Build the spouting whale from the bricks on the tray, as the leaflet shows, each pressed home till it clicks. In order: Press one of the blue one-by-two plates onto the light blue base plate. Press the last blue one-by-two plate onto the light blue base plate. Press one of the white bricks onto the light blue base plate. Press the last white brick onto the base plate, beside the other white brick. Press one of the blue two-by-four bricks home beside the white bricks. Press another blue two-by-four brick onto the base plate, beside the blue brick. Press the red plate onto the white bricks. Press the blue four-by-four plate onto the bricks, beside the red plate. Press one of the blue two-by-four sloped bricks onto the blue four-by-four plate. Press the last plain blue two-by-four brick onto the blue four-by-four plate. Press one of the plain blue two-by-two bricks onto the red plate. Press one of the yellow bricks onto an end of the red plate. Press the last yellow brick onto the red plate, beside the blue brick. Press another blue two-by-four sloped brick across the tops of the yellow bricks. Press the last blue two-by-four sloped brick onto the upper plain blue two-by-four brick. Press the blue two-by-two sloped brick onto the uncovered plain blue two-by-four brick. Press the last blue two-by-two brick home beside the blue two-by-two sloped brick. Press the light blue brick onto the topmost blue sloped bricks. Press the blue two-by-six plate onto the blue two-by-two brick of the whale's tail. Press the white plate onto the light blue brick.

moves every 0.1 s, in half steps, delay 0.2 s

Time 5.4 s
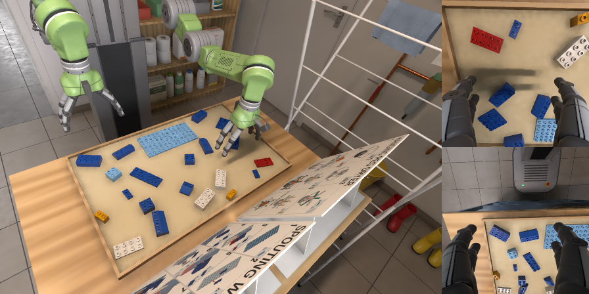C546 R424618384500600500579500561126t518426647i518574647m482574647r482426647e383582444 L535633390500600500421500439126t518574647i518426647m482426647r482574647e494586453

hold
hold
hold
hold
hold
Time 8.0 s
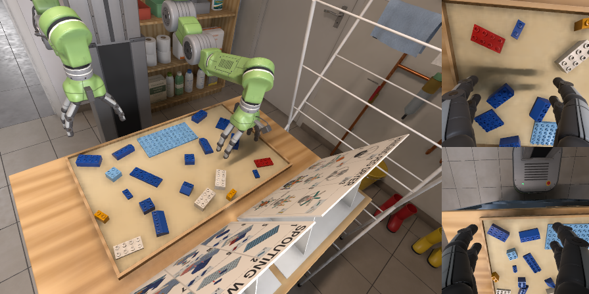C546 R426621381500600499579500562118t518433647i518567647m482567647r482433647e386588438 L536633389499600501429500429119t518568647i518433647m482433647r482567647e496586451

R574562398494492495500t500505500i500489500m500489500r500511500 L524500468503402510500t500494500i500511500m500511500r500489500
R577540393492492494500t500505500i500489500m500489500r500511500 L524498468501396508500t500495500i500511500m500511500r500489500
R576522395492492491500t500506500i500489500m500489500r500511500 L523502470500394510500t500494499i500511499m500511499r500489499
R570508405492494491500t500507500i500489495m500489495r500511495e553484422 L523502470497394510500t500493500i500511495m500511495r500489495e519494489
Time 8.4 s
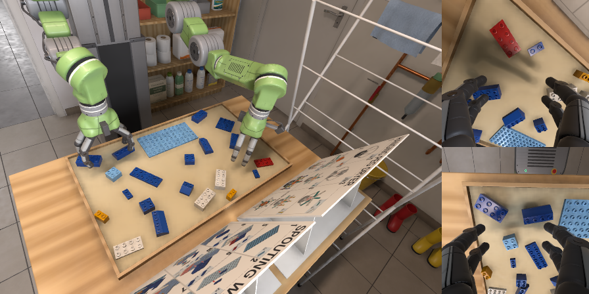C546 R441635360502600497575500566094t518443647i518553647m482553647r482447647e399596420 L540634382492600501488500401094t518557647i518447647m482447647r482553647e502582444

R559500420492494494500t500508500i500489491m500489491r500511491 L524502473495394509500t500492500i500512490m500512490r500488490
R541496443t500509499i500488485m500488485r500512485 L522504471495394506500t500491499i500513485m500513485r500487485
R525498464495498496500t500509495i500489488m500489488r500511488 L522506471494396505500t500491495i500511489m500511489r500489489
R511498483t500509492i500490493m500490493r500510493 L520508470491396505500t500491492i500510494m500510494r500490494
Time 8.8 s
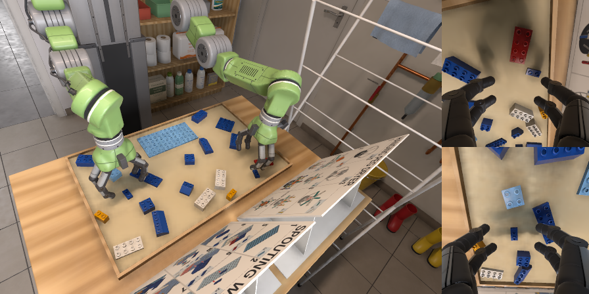C546 R455637340506600494572500570070t518452647i518538640m482538640r482462640e409592406 L546635375488599491562500422069t518548647i518463640m482463640r482537640e507582442

Rt500509488i500490497m500490497r500510497 L520510470490396503500t500491488i500510498m500510498r500490498
R498498503t500512488i500494499m500494499r500506499 L518510473492406501500t500489488i500506499m500506499r500494499
Rt500510492i500495500m500495500r500505500 L514512478492420501500t500490492i500506499m500506499r500494499
Rt500508496i500495500m500495500r500505500 L509512485493442500500t500492497i500505500m500505500r500495500
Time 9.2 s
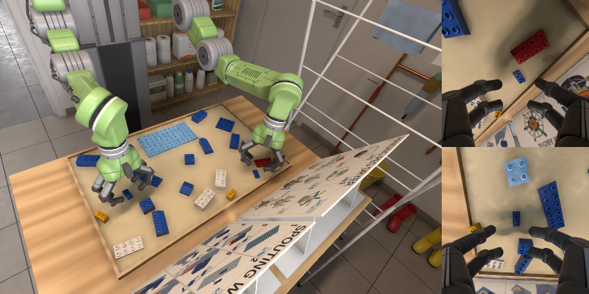C546 R458637337508599493572500570044t518465636i518525631m482525631r482475631e410592404 L551637367497598479599500486044t518535636i518476631m482476631r482525631e506584442

Rt500505499 L506512492496464499500t500494499
Rt500505500 L502506497498482499500t500495500i500502500m500502500r500498500
Rt500507500 Lt500496500
Rt500505499i500495498m500495498r500505498 Lt500496499i500505498m500505498r500495498
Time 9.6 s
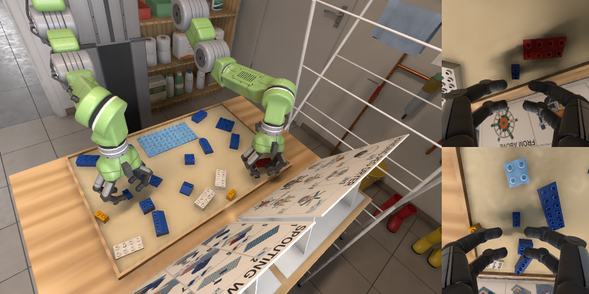C546 R458637337508599492571500570029t518475630i518520631m482520631r482480631e410592404 L553640364505597476597500524028t518525630i518481631m482481631r482519631e505586442

Rt500501500i500499500m500499500r500501500 Lt500498500i500501500m500500501r500499500
Rt500501499i500497499m500497499r500503499 Lt500498499i500502499m500502499r500498499
Rt500501501i500502501m500502501r500498501 Lt500498501i500498501m500498501r500502501
L499498504
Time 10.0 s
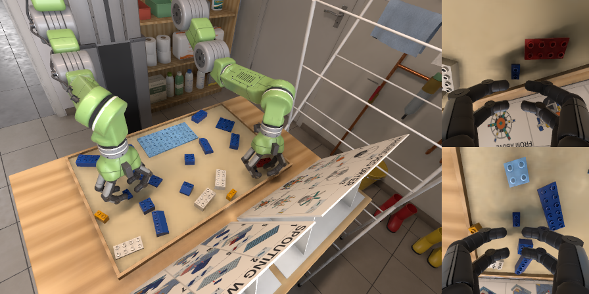C546 R458637337508599492572500570020t518480630i518517630m482517630r482483630e410592404 L553640364506597476597500525021t518520630i518483630m482483630r482517630e505586442

R498498503 L498498506i500498501r500502501
Lm500499500
hold
hold
L497520500
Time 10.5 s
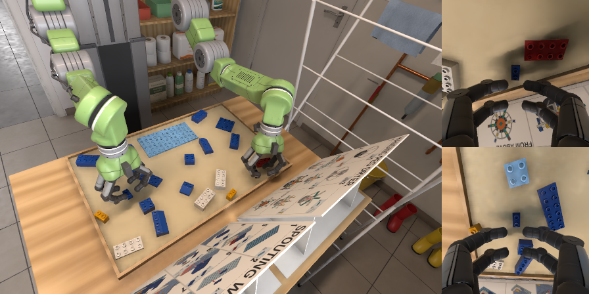C546 R457637337508599492572500570021t518481631i518519630m482519630r482481630e410592404 L553640364506597476597500525021t518519631i518481631m482481631r482519631e505586442

L497542500
L498544503
L499530502498502499500
L499514502
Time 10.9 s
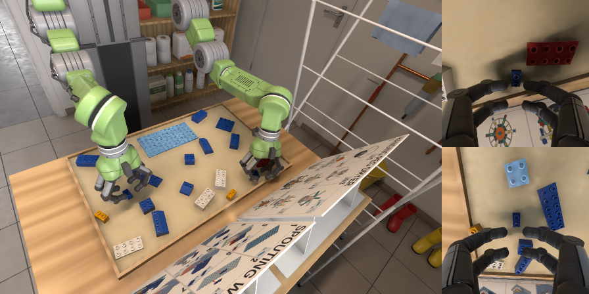C546 R457637337508599492572500570021t518481631i518519630m482519630r482481630e410592404 L553647364506597477597500524021t518519631i518481631m482481631r482519631e504587442

hold
Lr500501501
Lt500501500
Lt500498500i500502500m500503500r500498501
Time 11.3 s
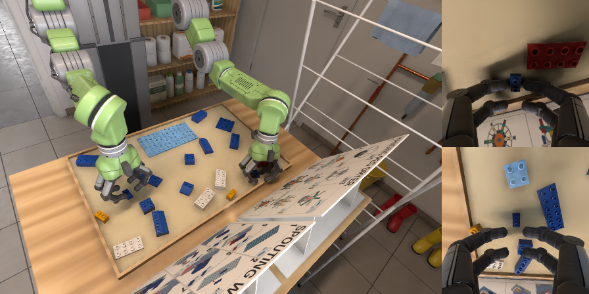C546 R457637337508599492571500570021t518481631i518519630m482519630r482481630e410592404 L553648364506597476597500524021t518518630i518481630m482481631r482518630e504587443

L498496503t500495500i500504500m500505500r500496501
L496486505
L498486503t500496500i500504500m500505500r500496500
Lt500497500i500504500m500505500r500495500
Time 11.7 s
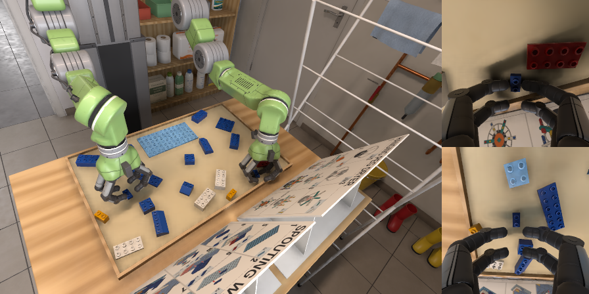C546 R458637337508599492572500570021t518481631i518519630m482519630r482481630e410592404 L553647364506597476597500524014t518514630i518484630m482485631r482516631e504588443

Lt500497500i500504500m500505500r500495500
Lt500497500i500504500m500505500r500495500
Lt500497500i500504500m500505500r500495500
Lt500497500i500504500m500505500r500495500
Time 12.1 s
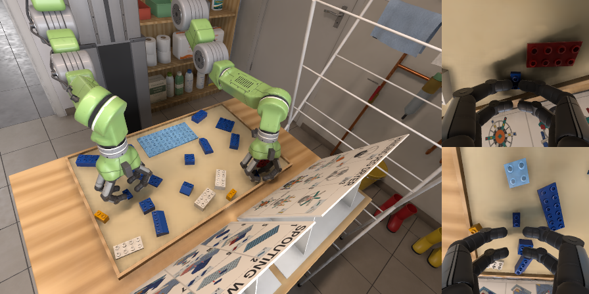C546 R457637337508599492572500570021t518481631i518519630m482519630r482481630e410592404 L553646364506597476597500524006t518511630i518489630m482491631r482510631e504588443

Lt500496500i500505500m500504500r500495500
Lt500496500i500505500
L499500502t500499499i500502499m500503498r500498498
L499502502t500498497i500506496m500506496r500495496
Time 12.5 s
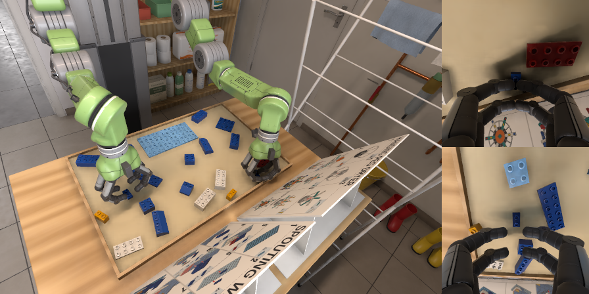C546 R457637337508599492572500570021t518481631i518519630m482519630r482481630e410592404 L553646364506597476597500524001t518508631i518491631m482494632r482507632e504587443

L499504502t500497496i500506495m500507495r500494495
Lt500498498i500504497m500504497r500496497
Lm500505497
Lt500497499i500505498r500495498
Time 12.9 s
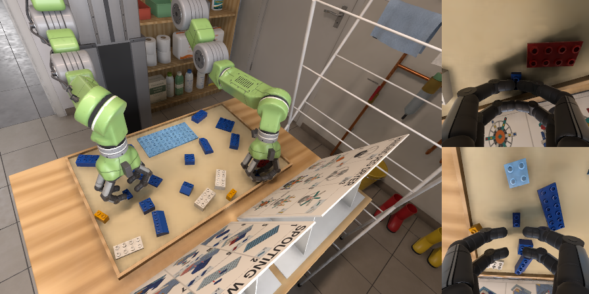C546 R457637337508599492572500570021t518481631i518519630m482519630r482481630e410592404 L553646364506597476597500524001t518509630i518492630m482494630r482506630e504587443

L498494503i500506497m500506496r500494497
L498490503500498500500
L488482506500492500500i500505497m500505497r500495497
L476478512500482500500t500498499i500502499m500503499r500497499
L451476521500462500500
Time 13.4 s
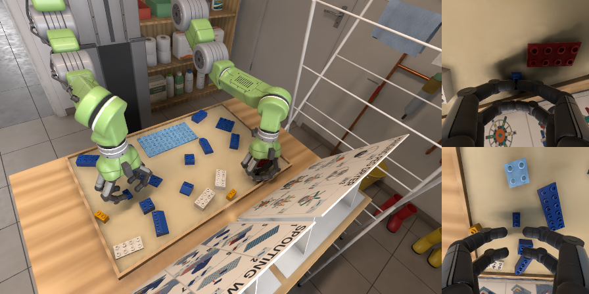C546 R458637337508599492572500570021t518481631i518519630m482519630r482481630e410592404 L552645365506597476597500526001t518509631i518492630m482495630r482506630e503588443

L425478528500444500500
L404480537500428500500i500503498m500504498r500496498
R499498502 L391482543500416500500t500497498i500504497m500505497r500496497
L386484546502410501500i500505497r500495497
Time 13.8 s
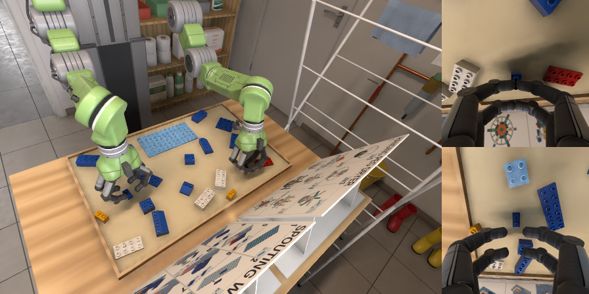C546 R457637337508599492572500570021t518481631i518519630m482519630r482481630e410592404 L538640370515597480580500561001t518509631i518492630m482494631r482507631e492597449

L385486545502410501500m500506496
L386490543502410501500r500494497
L389494543502410501500
L389500543502410501500
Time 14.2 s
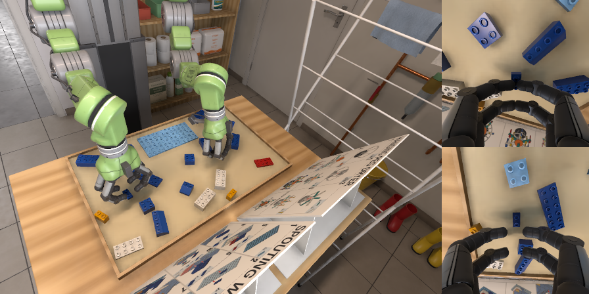C546 R457637337508599492572500570021t518481631i518519630m482519630r482481630e410592404 L514637380524597493525500597001t518509630i518492630m482495630r482506630e478603454

Re501502498 L389508543500412503500e460488509
L398514540500420503500
L413518534502430501500
L439520526502450501500
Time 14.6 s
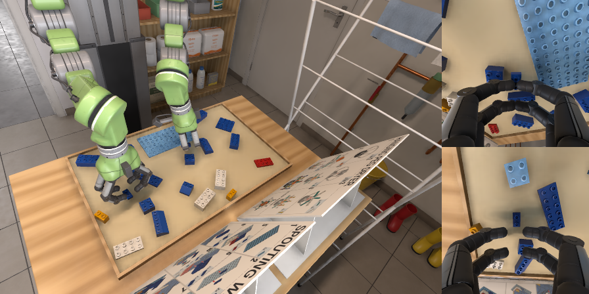C546 R457637337508599492572500570021t518481631i518519630m482519630r482481630e410592404 L491638389523597508463501593001t518509630i518492630m482494630r482506630e470602458

L464516518502470501500
L483510509502486501500
L495504504t500498498i500504498m500504498r500496498
Lt500499499i500502499m500503499r500498499
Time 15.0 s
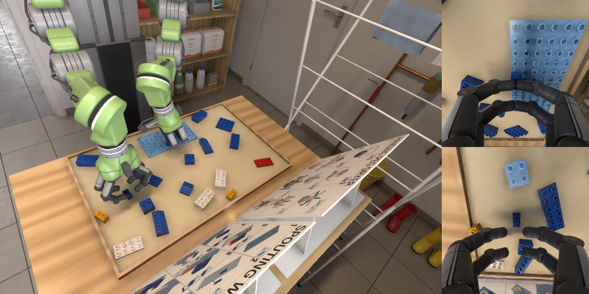C546 R457637337508599492572500570021t518481631i518519630m482519630r482481630e410592404 L481642393520597515440500580001t518509630i518492630m482494630r482506630e467599459

hold
hold
L502502501
L501506498500498500500
L503506500
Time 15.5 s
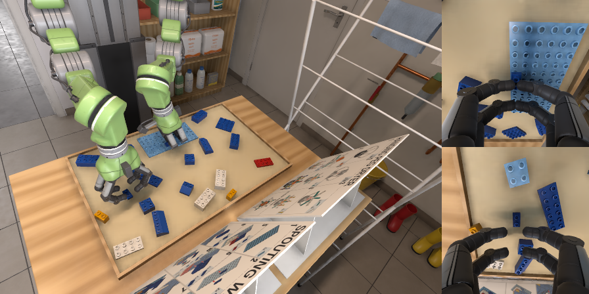C546 R457637337508599492572500570021t518481631i518519630m482519630r482481630e410592404 L481642393520597515440500580001t518509630i518492630m482494631r482507630e467599459

L502504501
L500504503
L499502502
hold
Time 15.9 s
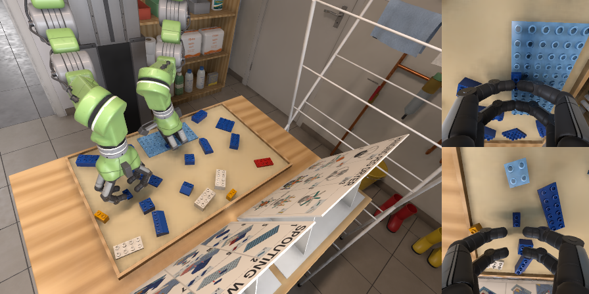C546 R457637337508599492572500570021t518481631i518519630m482519630r482481630e410592404 L482644393520597515439500580001t518509630i518492630m482494631r482507630e467600458

L502500501
L503500502t500498499i500504498m500504497r500496498
Lt500497499m500505497r500495497
L501500506r500496498
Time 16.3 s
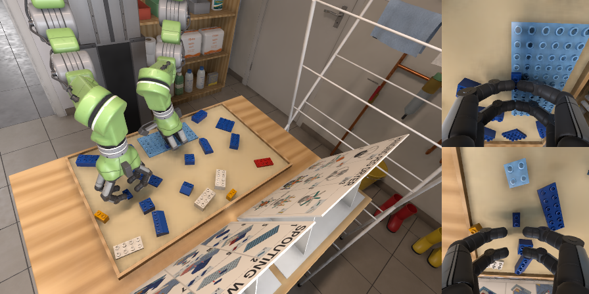C546 R457637337508599492572500570021t518481631i518519630m482519630r482481630e410592404 L482644393520597515439500580001t518509630i518492630m482494631r482507630e468600458

L500500507r500495498
L498500506i500505497m500505497r500495497
L498500503i500506497m500506497r500494497
L499504502
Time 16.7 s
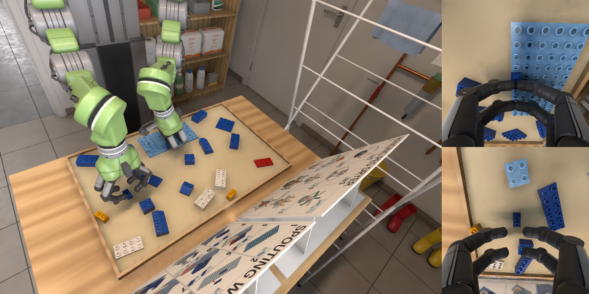C546 R457637337508599492572500570021t518481631i518519630m482519630r482481630e410592404 L482644393520597515439500580001t518509630i518491630m482494630r482506630e468600459

L500508500t500497498
L500512500
L500514503
L500518503500500500500
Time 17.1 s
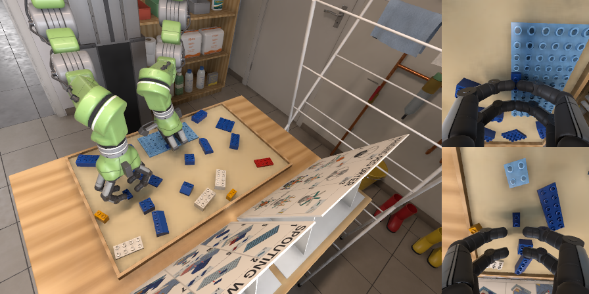C546 R457637337508599492571500570021t518481631i518519630m482519630r482481630e410592404 L482645393520597515439500580001t518509630i518492630m482495630r482506630e468601459

L499520502
hold
hold
L499508502
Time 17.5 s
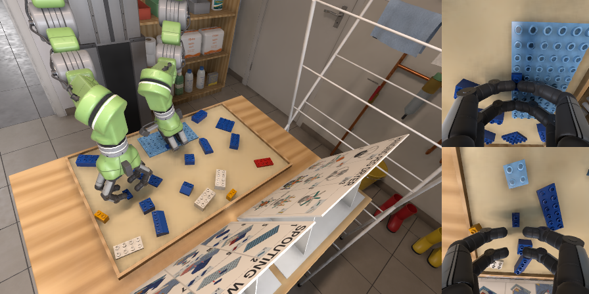C546 R458637338508599492571500570021t518481631i518519630m482519630r482481630e410592404 L482645393519597513439501580002t518510628i518492628m482495630r482506630e468602459

L498500503
L499500502
hold
hold
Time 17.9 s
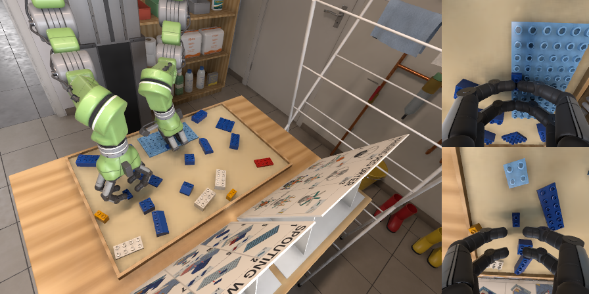C546 R458637337508599492572500570021t518481631i518519630m482519630r482481630e410592404 L482645393519597514440500580002t518510629i518492629m482495630r482506630e468602459

L499502504
R500500503t500504500i500497500m500497500r500503500
R500508503t500503499i500497499m500497499r500503499
R502518504t500508495i500488494m500488494r500512494
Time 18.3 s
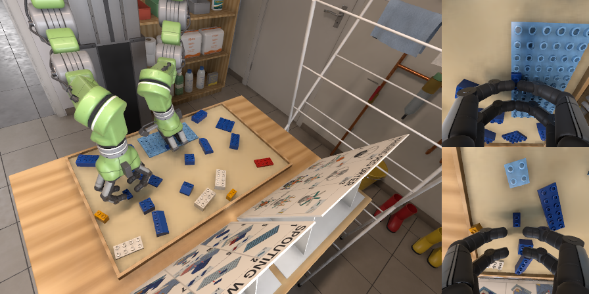C546 R457637337508599492572500570021t518481631i518519630m482519630r482481630e410592404 L482645392519597515439500580001t518509630i518492630m482495630r482506630e468601459

R505528504t500500499i500499500m500499500r500501500
R505532504t500505498i500492497m500492497r500508497
R502530504t500498503i500503503m500503503r500497503
R500524503t500501500i500496499m500496499r500504499
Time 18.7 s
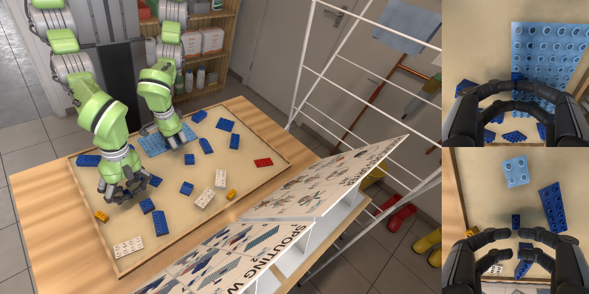C546 R458642337508599492571500570009t518486628i518512628m482512628r482488628e410595405 L482645393519597515439500580001t518509630i518492630m482495630r482506630e468601459

R500512503t500498502i500504503m500504503r500496503
hold
hold
R499500502t500506500i500496500m500496500r500504500 L499502504t500498499i500503498m500503498r500497498
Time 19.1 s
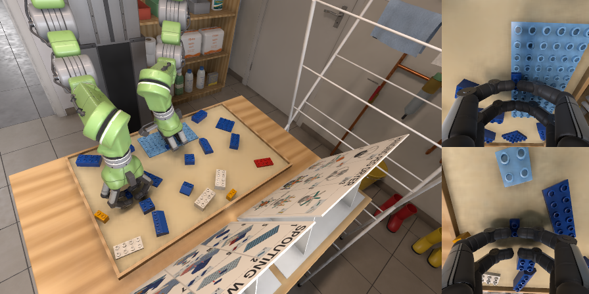C546 R458646337508599492572500570009t518487630i518512630m482512630r482488630e410596405 L482645393519597515439500580001t518509630i518492630m482495630r482506630e468601459

R500502500t500506500i500495500m500495500r500505500 L499500504t500501500i500501500m500501500r500499500
Rt500505500i500495500m500495500r500505500 Li500499500m500499500r500501500
Rt500504500i500495500m500495500r500505500 L500496503t500502500i500498500m500498500r500502500
Rt500499500i500500499m500495500r500505500 L503482500500506500500t500503500i500497500m500498499r500502499
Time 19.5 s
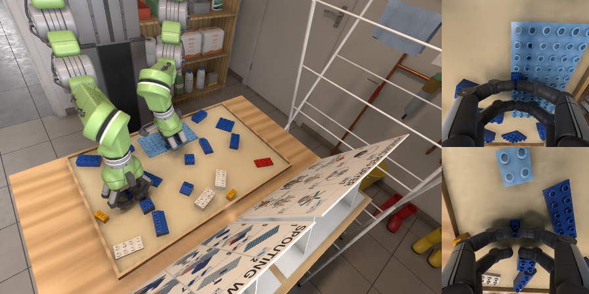C546 R458647337508599492572500570002t518491630i518510631m482510631r482490631e410596405 L482645393520597515439500579002t518509629i518492630m482494631r482507631e468601459

Rt500501499i500496498m500497499r500503499 L508468496499514502500t500504500i500497500m500497499r500503499
R500502503t500502498i500495497m500496497r500504497 L520470487498532503500t500502500i500497500m500494500r500505500
R500502503t500502499i500496499m500498498r500502498 L533478477496554505500t500501501i500498501
Rm500498498r500502498 L547482465497578508500
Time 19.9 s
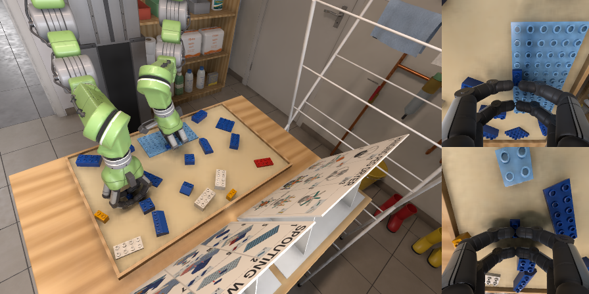C546 R458647337508599492572500570001t518491631i518509631m482507631r482493631e410596405 L483641392520597513446500584008t518513630i518489630m482491630r482510630e468599458

Rt500503499i500495498m500497498r500503498 L559484457497596510500
Rm500496498r500504498 L564486453499604512500i500499500
Rt500504498i500494497 L565486452501606511500
R499498502i500493497m500495498r500505498 L568488451503608510500
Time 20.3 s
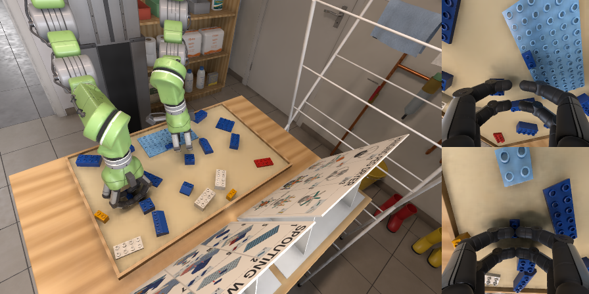C546 R458647337508599492572500570001t518491631i518509631m482506630r482494630e410596405 L494637383517599500504500600010t518513630i518487631m482487631r482513630e473598455

R499492504i500493496m500495497r500505497 L566488450504608508500
R501482511500494500500i500494497m500496498r500504498 L565490452507608508500
R503476522500486500500t500503499i500496498m500498499r500502499 L562492452508606506500
R505476546500474500500 L557494456508596503500
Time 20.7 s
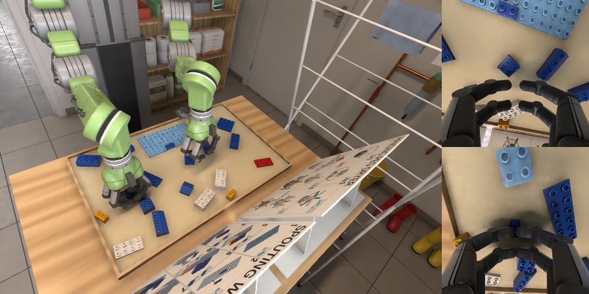C546 R458646338508599492571500570001t518491631i518508631m482506630r482494630e410596405 L508635372506600494575500566011t518513631i518486630m482487631r482513630e483590445

R509480570500462500500 L549494462507582500500
R512484593500448500500t500502498 L534494476506560499500
R514488609500438500500 L520496487503536500500
R515494615500434500500t500503498i500494497m500496498r500504498 L508498496500516500500
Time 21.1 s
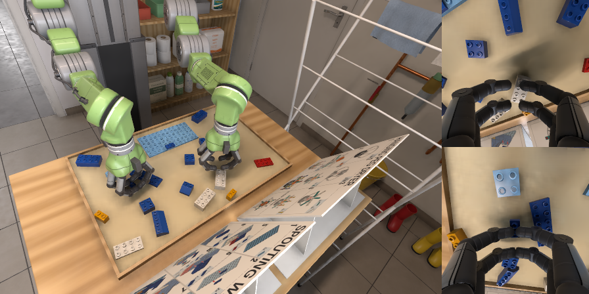C546 R460641349509599494553500585001t518492631i518509631m482506630r482494630e406596414 L519634362500600499600500506011t518513631i518486630m482487631r482513630e491578434

R515496615502434501500t500504498
R515500615502434501500t500504497i500493496m500495497r500505497
R516502613503434500500t500505497
R518502615503434500500
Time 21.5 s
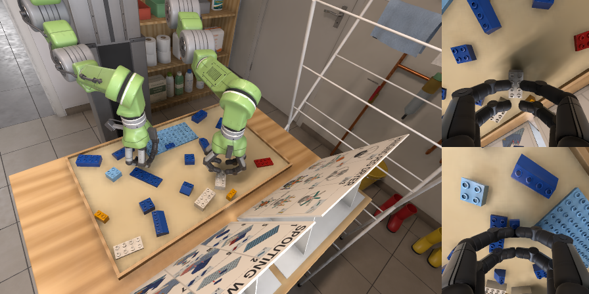C546 R463640373511599498508501600001t518491631i518508631m482506630r482494630e400597426 L521634361500600500600500494011t518513631i518486630m482487631r482513630e492576433

R516504613503434500500
R515506602500440500500
R511506587500450500500
R508508562503464500500
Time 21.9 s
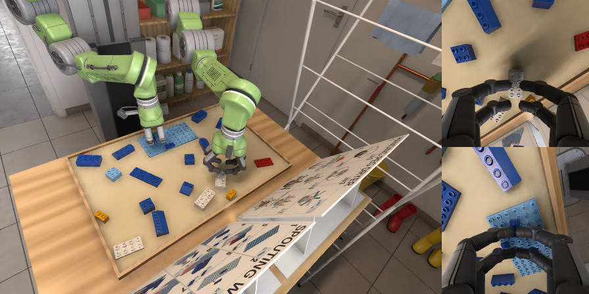C546 R467641397510599504460500592001t518491631i518508631m482506630r482494630e395596432 L521634361500600500600500495011t518513631i518486630m482487631r482513630e492576433

R505508536503478500500 L499498502500502500500
R501506518t500504498m500496498r500504498
Rt500502498i500495497m500498499r500502499
Ri500496497
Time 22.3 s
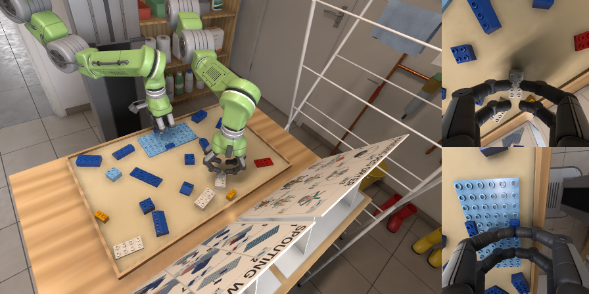C546 R469642408509599506440500580001t518491631i518508631m482506630r482494630e393597434 L521634361500600500600500494011t518513631i518486630m482487631r482513630e492576433

hold
Lr500500501
Lt500507507i500493507m500493507r500507507
Lt500523515i500475516m500475516r500525516
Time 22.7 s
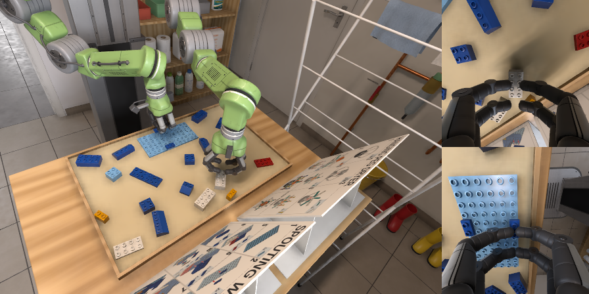C546 R469643409509599507440500580001t518491631i518508631m482506630r482494630e393597434 L521634361500600500600500494011t518513631i518486630m482487631r482513630e492576433

Lt500544517i500459517m500459517r500541517
Lt500550509i500453509m500453509r500547509
Lm500467501r500533501
Lt500518497i500479497m500478497r500521497
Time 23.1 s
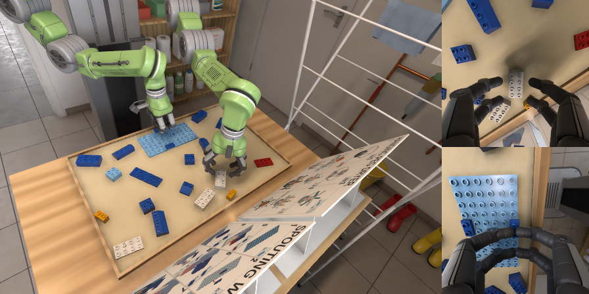C546 R469643409509599507440500580001t518491631i518508631m482506630r482494630e393597434 L521634361500600500600500494076t518547649i518455648m482455648r482545649e492576433

Li500490498r500510498
hold
hold
R502504501500498500500 Lt500495500i500503500m500503500r500497500
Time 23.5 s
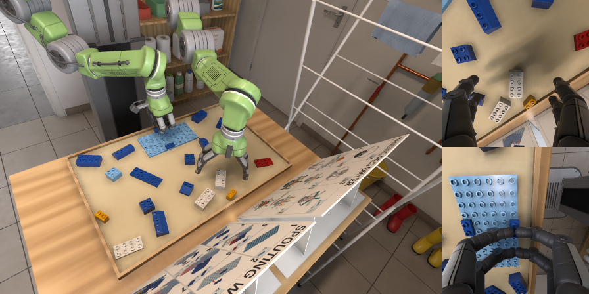C546 R469643409509599507440500580001t518491631i518508631m482506630r482494630e393597434 L521634361500600500600500494126t518574647i518427647m482427647r482573647e492576433

R504510501 Lt500487500i500509500m500509500r500491500
R504510501500498500500 Li500512500m500512500r500489500
R500506503 Lt500491500i500511500m500511500r500489500
R499504502 Lt500494500i500511500m500511500r500490500
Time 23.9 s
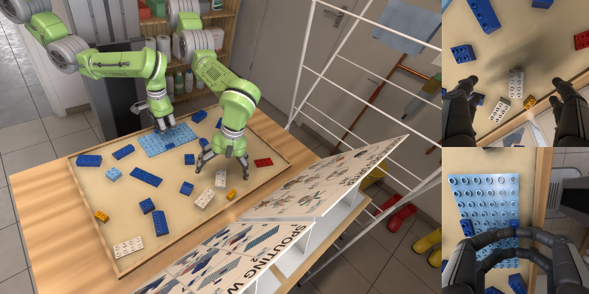C546 R469644409509599507439500579001t518491631i518508631m482506630r482494630e394597433 L521634361500600500600500494116t518565647i518433647m482433647r482567647e492576433

R497504500 Lt500495500i500511500m500511500r500490500
Lt500495500i500511500m500511500r500490500
R500502500t500503499i500495498m500497498r500503498 Lt500495500i500511500m500511500r500490500
R502502501m500496498r500504498 L499498502t500493500i500511500m500511500r500489500
